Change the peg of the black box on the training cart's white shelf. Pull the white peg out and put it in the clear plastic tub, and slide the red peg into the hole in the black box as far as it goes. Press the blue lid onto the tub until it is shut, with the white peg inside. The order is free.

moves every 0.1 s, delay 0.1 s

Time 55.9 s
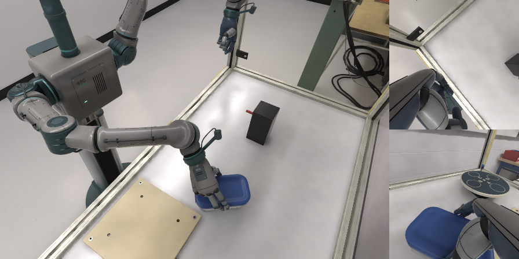C549 R525674339550586513509510401092t515496622i524603619m506602623r492528564l483531556e411634361 L535635476458557430468418453010t518473604i518432605m506464586r491469579l482468570e460583505

R500507499t499526500i500487503m501484501
R500507500500500500500
R500505502
R501502504
R502502505
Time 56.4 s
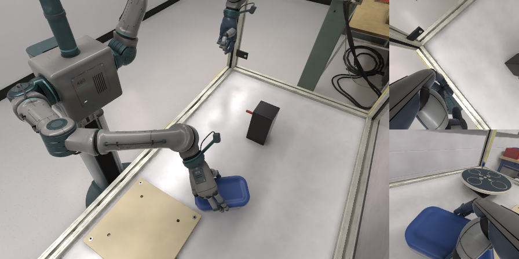C549 R525676339550585513509511401092t515496622i525603619m507602623r492528564l483531556e411635361 L535635476458557430468418453010t518473604i518432605m506464586r491469579l482468570e460583504

R502502505
R503502504
R503502504
R503503503500500502500
R503504503499500503500
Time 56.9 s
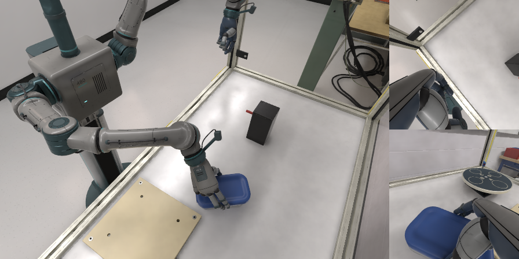C549 R526676341549586513508511401092t515496622i525603619m507602623r492528564l483531556e413635362 L535635476458557430468418453010t518473604i518432605m506464586r491469579l482468570e460583504

R503505503499499504500t501526500i498487503m499484501
R503506503498499505500
R502507503497500503500
R502508503496500502500
R502509503495500501500
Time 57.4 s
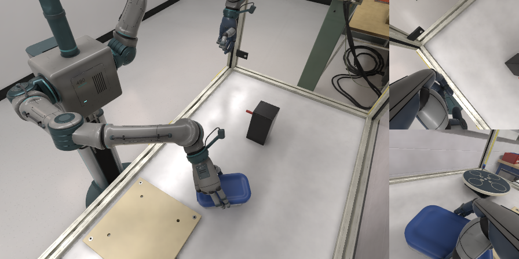C549 R526676342545589509509506401092t516496622i524603619m507602623r492528564l483531556e415634365 L535635476458557430467418453010t518473604i518432605m506464586r491469579l482468570e460583504

R502510503495500500500
R502512503496500501500
R502514503498500501500
R502517502
R502520502t499527500i499487503m499485501
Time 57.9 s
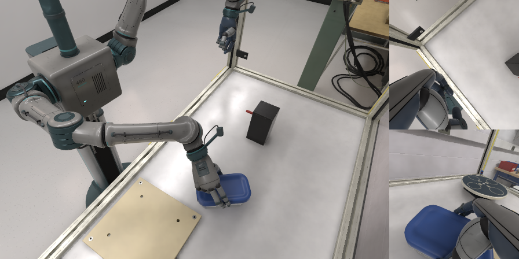C549 R526677342546588503509499400092t518496622i525604619m507603623r492528564l483531556e415634365 L535635476458557430467418453010t518473604i518432605m506464586r491469579l482468570e460583504

R502521502
R502520502
R503519502
hold
Rt497524500i499487504m500486501
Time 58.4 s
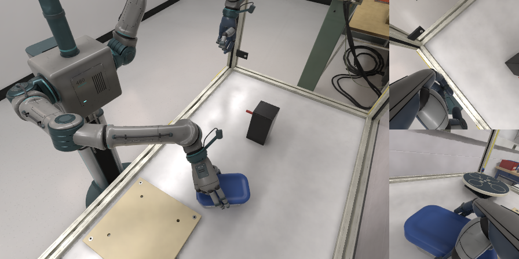C549 R527681342546589503509499400091t517497623i525605618m506603622r492528564l483531556e415636365 L535635476458557430468418453010t518473604i518432605m506464586r491469579l482468570e460583505

Rt501522501m500486502
Rt501518501i498488504m500488502
R501506501501500501500t502516501i498490503m499490501
R501506501t501520500i498489503m499487501
Rt502524500i498487503m499486501
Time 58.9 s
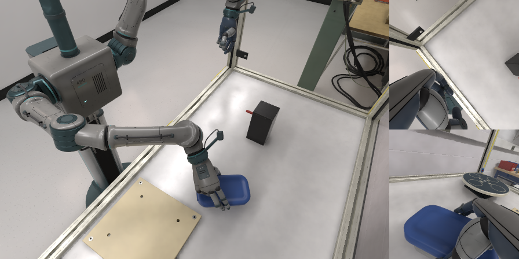C549 R527682342545589503509499400092t518497622i525605619m506602623r492528564l483531556e415636365 L535635476458557430468418453010t518473604i518432605m506464586r491469579l482468570e460583504

Rt501522501m500487502
Rt501516501i498490503m500490501
R501504501t501512501i498492503m500492501
R501503501
R501499501t501512501
R500494501
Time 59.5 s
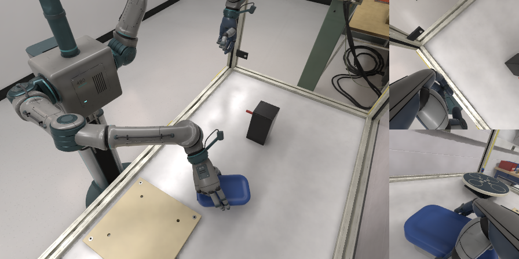C549 R527681342545589503509499400092t519497622i524605618m506603623r492528564l483531556e415635365 L535635476458557430468418453010t518473604i518432605m506464586r491469579l482468570e460583504

R500488501
R500484500
R500484500t500515501
R500486500
R500490500m500492501
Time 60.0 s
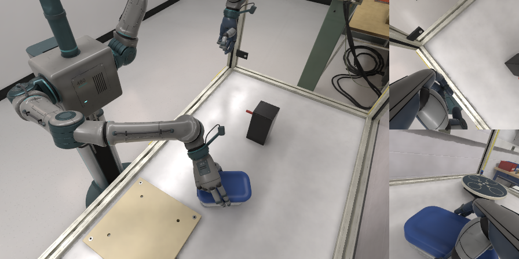C549 R527675342545589504509500400092t520496622i523604619m506602623r492528564l483531556e415632366 L535635476458557430468418453010t518473604i518432605m506464586r491469579l482468570e460583504

R500495500i500493502
Rt500514501m500493501
hold
hold
R498500499499501500500t499513502i500494502
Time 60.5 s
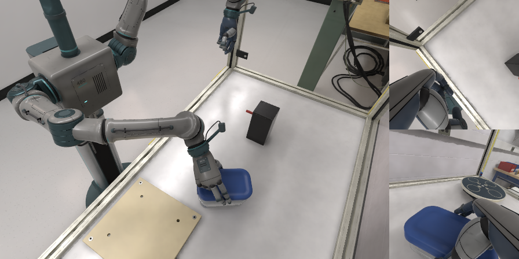C549 R527672342545589504509500400092t520496622i524604619m506602623r492528564l483531556e415631366 L535635476458557430468418453010t518473604i518432605m506464586r491469579l482468570e460583504

R495500498499502500500
R489500496498505500500
R483500494497507500500t500519501i500492502m500491501l500500501
R477500492496509501500t501526500i499490503m500488501e489493490
R473501491496511501500t501527500i499488503m500487501e488492490
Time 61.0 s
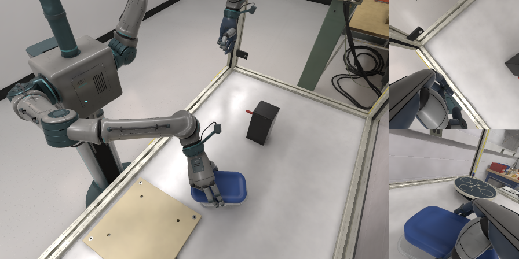C549 R519673340545589495498495400091t519497622i524604619m505602623r492528564l483531556e411629362 L535635476458557430468418453010t518473604i518432605m506464586r491469579l482468570e460583505

R472501490496512501500t501524500e488492491
R472501490495513501500t500520501i500489503m500489501e488492493
R472501491495512501500t499516501i500491503m500491501e490490495
R472501491495512501500t498513501i500493502m501493501
R472501490495512501500t498512501
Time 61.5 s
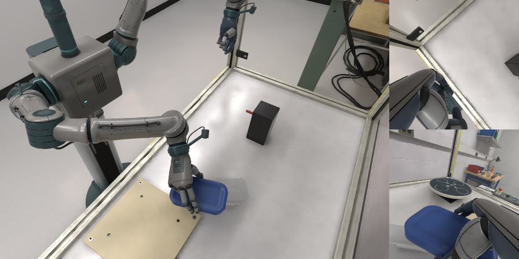C549 R503673334541588477476486404091t520497622i524604619m505602623r492528564l483531557e404623358 L535635476458557430468418453010t518473604i518432605m506464586r491469579l482468570e460583505

R473501491496512501500i500494502
R476501492496511501500t500514501
R481501493497509501500t500516501i500493502m500492501
R488501495498506501500m500491501
R493500497t501516501
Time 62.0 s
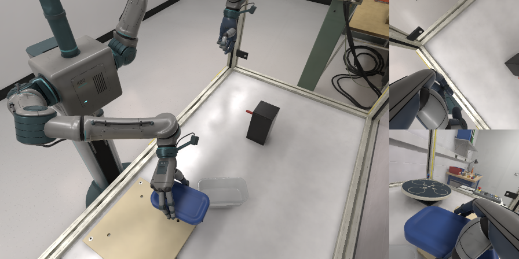C549 R492673330535587465460480411091t519497622i524604619m506602623r492528564l483531557e401620358 L535635476458557430468418453010t518473604i518432605m506464586r491469579l482468570e460583505

R497500499499501500500t501515501m500492501
R499500500500501500500
Rt500513502i499494502
Rm500493501
Rt500512502
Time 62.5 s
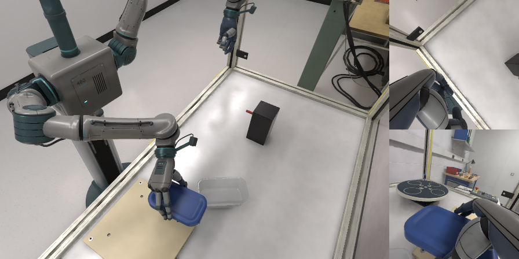C549 R491673330534587464459480411092t519496622i524605619m506602623r492528564l483531557e401619358 L535635476458557430468418453010t518473604i518432605m506464586r491469579l482468570e460583504

R502500499t500517501i500493502m500492501
R504500498t500524500i500489503m500488501
R509500496500502500500t500527500i500488503m500486501
R515499493500503500500t500524500
R520498490500503501500t500520501i499489503m500488501
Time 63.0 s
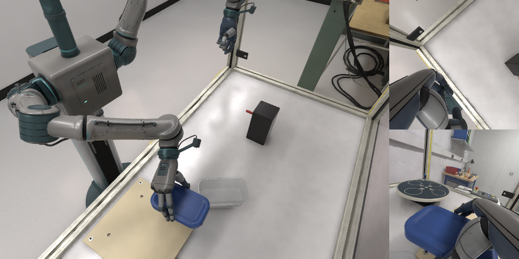C549 R495673328533587464456480412090t520498622i524604619m505602623r492528564l483531557e405621360 L535635476458557430468418452010t518473604i518432605m506464586r491469579l482468570e460583504

R523498489500504501500t500517501i500491503m500490501
R520498490500504500500t500514501i500493502m500492501
R517498492500503500500t499513501
R511498495i500493502
R506499497500501500500t499513501i500494502m501493501
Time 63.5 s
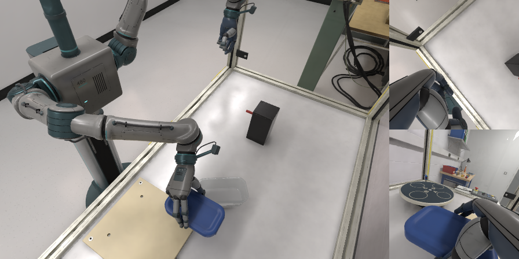C549 R504672322530588462451480415091t519497622i524604619m505602623r492528564l483531557e416627369 L535635476458557430468418452010t518473604i518432605m506464586r491469579l482468570e460583504

hold
hold
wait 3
R500500500
R501501500
R501502500500501500500
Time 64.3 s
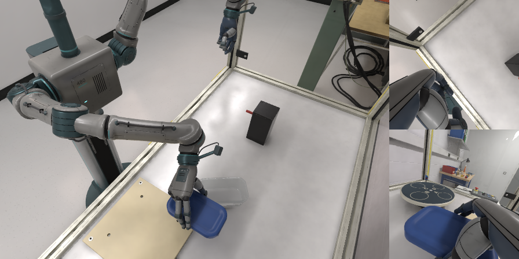C549 R505672322530588462451480415091t519497622i524605619m506602623r492528564l483531557e417628370 L535635476458557430468418453010t518473604i518432605m506464586r491469579l482468570e460583504

R501502500
R501502500
R501502500499500500500
hold
hold
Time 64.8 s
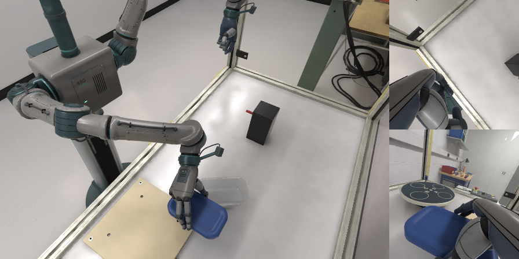C549 R505673322529587461450479416091t519497622i524605619m506602623r492528564l483531557e418629370 L535635476458557430468418453010t518473604i518432605m506464586r491469579l482468570e460583504

R500500501
hold
R500500500
R500501499502500500500t501513502m500493501
R500502498504500500500
R501503497504500500500
R501503497505500500500t500518501i499492503m500491501
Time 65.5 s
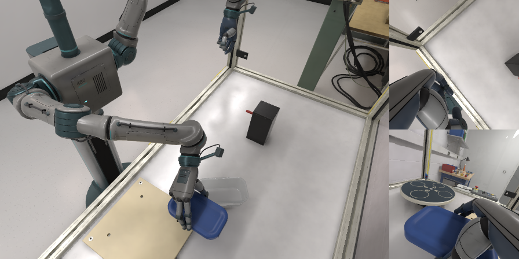C549 R505674321529589464450482415092t520497623i524605619m506603623r492528564l483531557e418630370 L535635476458557430468418453010t518473604i518432605m506464586r491469579l482468570e460583504

R501503497506500499500t500525500i499489503m500487501
R500503497505500499500t500527500i499488503m500486501
R500505498504500500500t500525500
R500506498503500500500t499521501i500489503m500488501
R500507499t499518501i500490503m500489501
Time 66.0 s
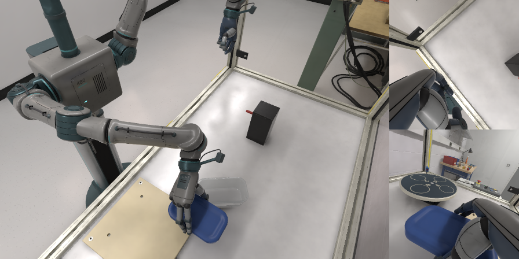C549 R506677320530591472450490414090t520498623i524605619m505602623r492528564l483531557e418632370 L535635476458557430468418453010t518473604i518432605m506464586r491469579l482468570e460583504

R500507500t499516501i500491503m500491501
R501505502t499515501i500492503m500490501
R501503503
R501501504t499516501
R500501505t499518501
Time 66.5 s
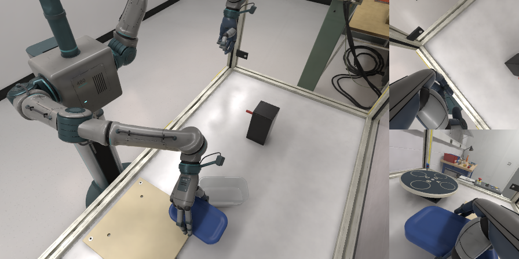C549 R506679321530591473450491414091t520497622i524604619m505602623r492528564l483531557e418633370 L535635476458557430468418453010t518473604i518432605m506464586r491469579l482468570e460583504

R500500505t499519501i500492503m501490501
R499500504
R499501503500500499500
R499502502499501498500
R499503502497501498500t499517501
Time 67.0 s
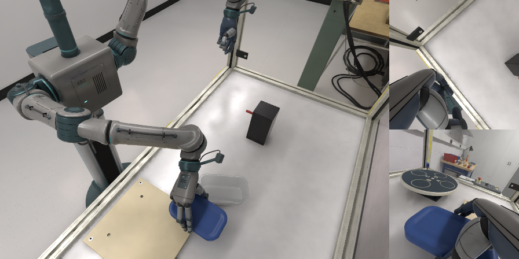C549 R506680323531591472450491414091t519497622i524604619m506602623r492528564l483531557e418632369 L535635476458557430468418453010t518473604i518432605m506464586r491469579l482468570e460583504

R499503502496500497500
R500503502496500499500
R500502502496500501500
R501503502496500502500
R501502502496500503500
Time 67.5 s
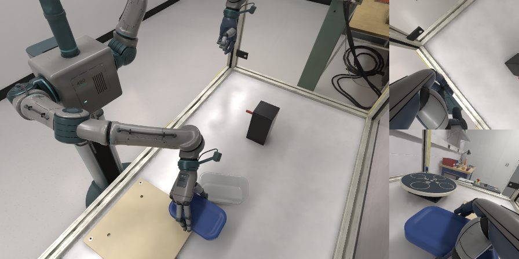C549 R506681324532588466449486415091t519497622i524604619m506602623r492528564l483531557e417632369 L535635476458557430468418453010t518473604i518432605m506464586r491469579l482468570e460583504

R501505502496500503500
R502507500497500502500
R501507500498500501500
R500507500t500517501i499493502m500491501
R499507500
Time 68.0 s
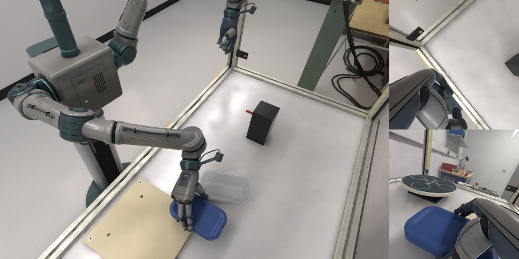C549 R506684324529587461450480416091t519497622i524604619m506602623r492528564l483531557e419634371 L535635476458557430468418452010t518473604i518432605m506464586r491469579l482468570e460583504

R500506500
R500503500
hold
hold
Rt500516501
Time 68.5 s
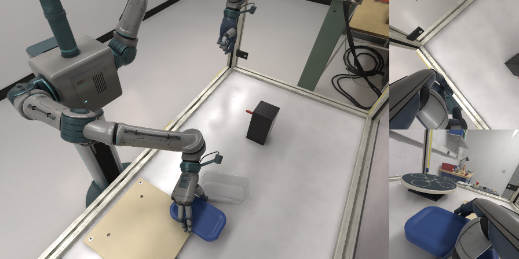C549 R506686324529587461450479416091t519497622i524604619m506602623r492528564l483531557e419635371 L535635476458557430468418453010t518473604i518432605m506464586r491469579l482468570e460583504

R500500500i500494502m500491501
R500503500
R500505500
R500507500
R500509500
R500509500
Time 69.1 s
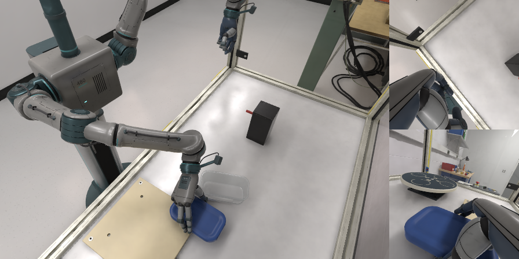C549 R506688324529587461450480416091t519497622i524604619m505602623r492528564l483531557e420636371 L535635476458557430468418453010t518473604i518432605m506464586r491469579l482468570e460583504

R500506500
R500503500
hold
R500497500
R500493500t499515502m500492501
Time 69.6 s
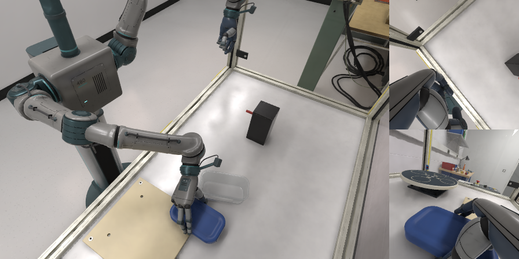C549 R506690324529587461450480416091t520497622i524604619m505602623r492528564l483531557e420637371 L535635476458557430468418453010t518473604i518432605m506464586r491469579l482468570e460583504

R500489500
R500487500i500495502
R500487500t500521501i500493502m500490501
R500488500t501526500i500490503m500487501
R500490500t501527500i500489503m500486501
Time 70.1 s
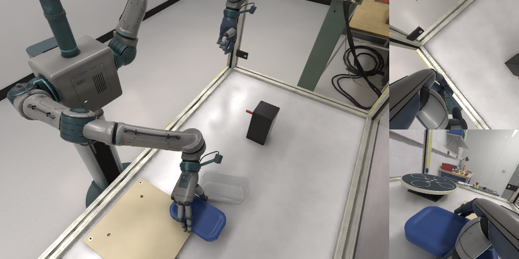C549 R506684324529587461450480416091t519497623i524605619m505602623r492528564l483531557e419633371 L535635476458557430468418453010t518473604i518432605m506464586r491469579l482468570e460583504

R500493500
R500494500t499522500m500488501
R500495500t499519501i500490503m501489501
Rt499518501i500491503m501490501
Rt499516501i500492503m501491501
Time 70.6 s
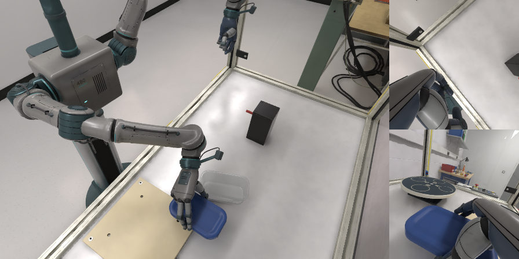C549 R506681324529587461450480416090t520498623i524605619m505603623r492528564l483531557e419632371 L535635476458557430468418453010t518473604i518432605m506464586r491469579l482468570e460583504

Rt499515501i500493502
Rt499516501
R500499500t499518501i500493502m500490501
R500497500t499519501
R500493500i499492503m500489501
R499487499t500518501
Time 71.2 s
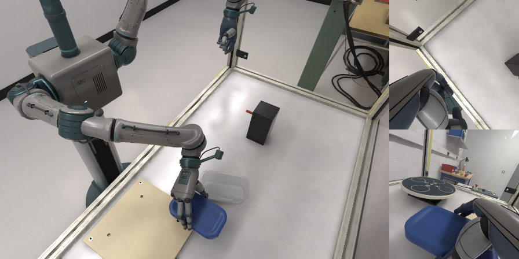C549 R506680324529587461450480416091t519498623i524605619m506603623r492528564l483531557e419631371 L535635476458557430468418453010t518473604i518432605m506464586r491469579l482468570e460583504

R499481499
R502480502502498500500
R508483507503495499500
R516490515505491497500t500517501i500493502m500491501
R523498523507488496500e501504499
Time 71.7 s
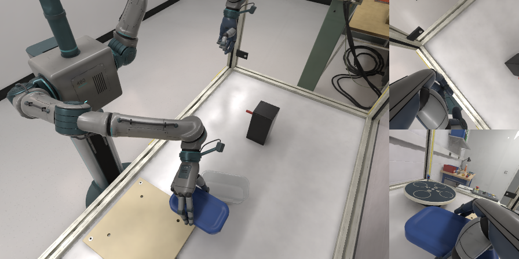C549 R508671326532588465454483413091t519498623i524604619m505602623r492528564l483531557e418627372 L535635476458557430468418453010t518473604i518432605m506464586r491469579l482468570e460583504

R527503527509486496500
R528505528510485496500
R528505527509485496500
R525505524508487496500
R517503517506491497500t500516501i500494502
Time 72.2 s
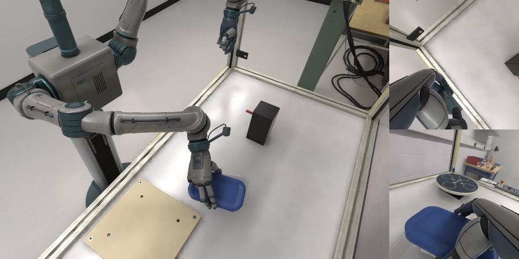C549 R524673341544589490478500403091t519498623i524604619m505603623r492528564l483531557e421632374 L535635476458557430468418452010t518473604i518432605m506464586r491469579l482468570e460583504

R510502510504495498500
R505501504
R501500501500499499500
hold
hold
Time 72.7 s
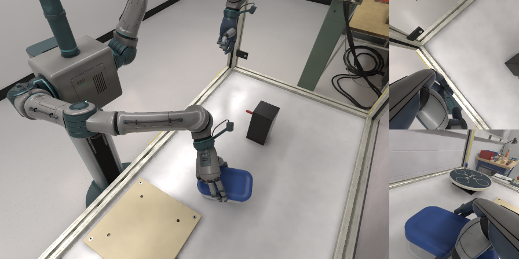C549 R528673345547588497485505401091t519498622i524604619m505603623r492528564l483531557e421633374 L535635476458557430468418453010t518473604i518432605m506464586r491469579l482468570e460583504

R501503500
R502507499
R501509499
R500510500
R500508500
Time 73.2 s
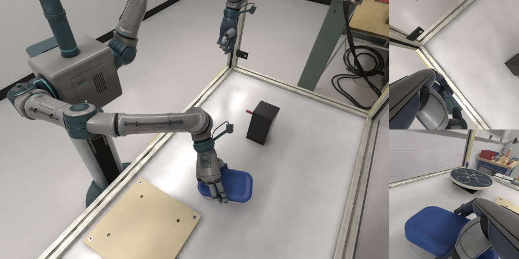C549 R528676345547588497485505401091t519498622i524604619m505603623r492528564l483531557e422634374 L535635476458557430468418453010t518473604i518432605m506464586r491469579l482468570e460583504

R500506501
R501503503
R501501505499500500500
R501501505
R501500505
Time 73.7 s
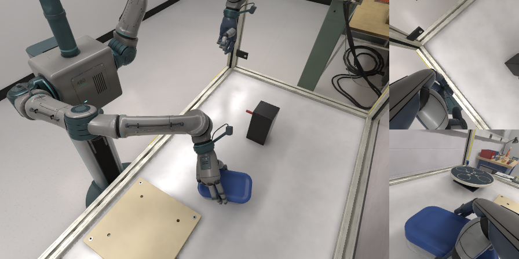C549 R528679347547588497485505401091t519498622i524604619m505602623r492528564l483531557e422635375 L535635476458557430468418453010t518473604i518432605m506464586r491469579l482468570e460583504

R501501504
R501501504499500500500
R500501503
R500501503
hold
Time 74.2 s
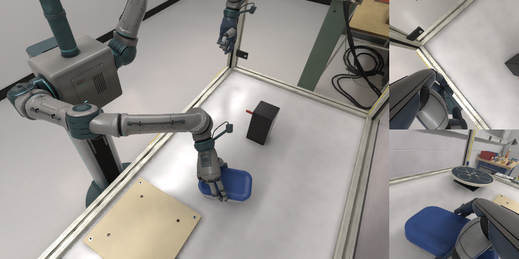C549 R529679349547588496485504401091t519498622i524604619m505603623r492528564l483531557e422635375 L535635476458557430468418453010t518473604i518432605m506464586r491469579l482468570e460583504

hold
hold
Rt499491499i500499500m500501500r500500499l502500500
Rt499490499m500501500r500500499
Rt499490498m500499500r499500500
Rt500492498m500499500r499500500
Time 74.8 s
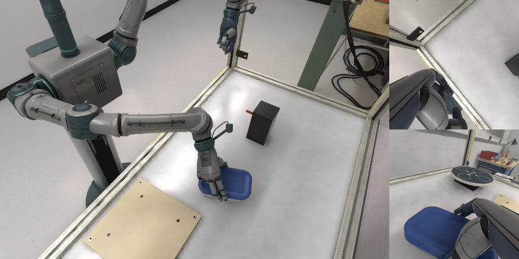C549 R529679349547588496485504401093t518490622i524604619m505603623r493528564l484531556e423635376 L535635476458557430468418453010t518473604i518432605m506464586r491469579l482468570e460583504

Rt499493498i500501500r499500500
Rt499496499r500500499
Rt499499499
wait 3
R500498499
R500495498
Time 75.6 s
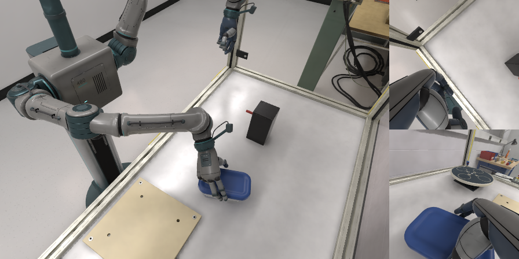C549 R529679349547588496485504401093t517484619i524605619m505602623r493528564l484531556e422635376 L535635476458557430468418453010t518473604i518432605m506464586r491469579l482468570e460583504

R501490499497502502500
R502487501495503503500
R503488504495503503500
R503491504495503503500
R502494502497502502500
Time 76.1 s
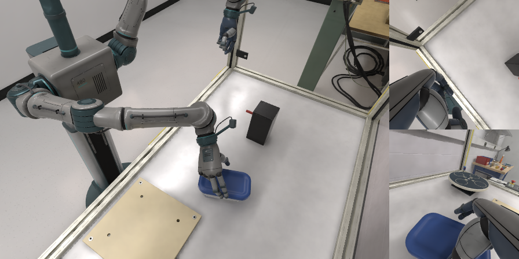C549 R530674349543589489481497402093t517484619i524605619m505602623r493528564l484531556e427634384 L535635476458557430468418453010t518473604i518432605m506464586r491469579l482468570e460583504

hold
hold
R500501500
hold
hold
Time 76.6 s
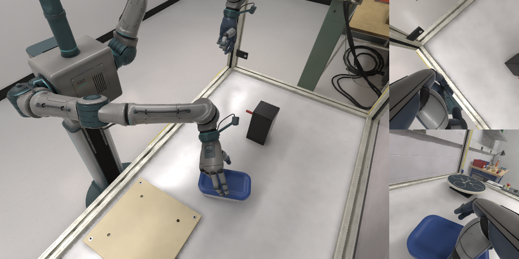C549 R530673349542590487479495402093t517484619i524605619m505602623r493528564l484531556e427634386 L535635476458557430468418452010t518473604i518432605m506464586r491469579l482468570e460583504

Rt498520502i500488503m501488500r499503514l498502515
hold
Rt498518502i500490503m501488500
Rt499505501i500492502m500495500
Rt500503500
